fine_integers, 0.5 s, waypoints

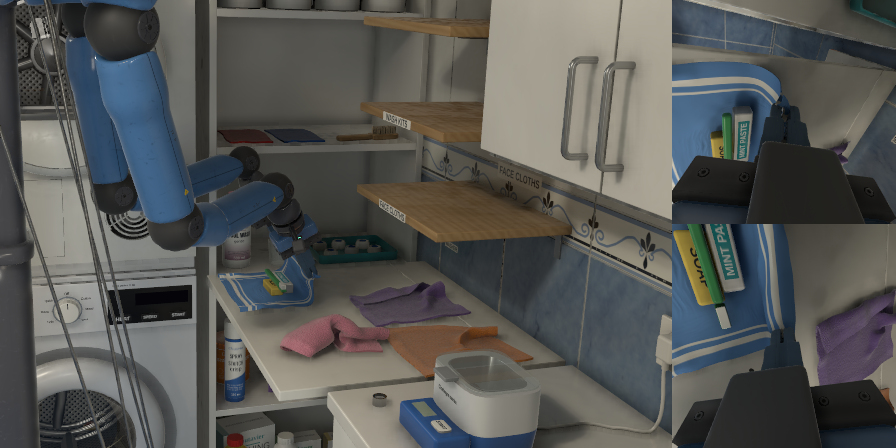R 519 121 75, 44 23 -87, 89 -2 45, 2. L 523 318 81, 45 -1 -89, 89 -2 45, 7. Base. Camera -122 -1687 677, 35 90 -25, 94 -35 3
51880,12138,7547,20061,20799,7284,167,52288,31773,8120,19783,19370,4618,728,0,0,0

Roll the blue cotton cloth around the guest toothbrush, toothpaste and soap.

49458,12240,7190,19340,20286,8042,0,49706,31692,7487,19219,18807,5429,405,11,0,0
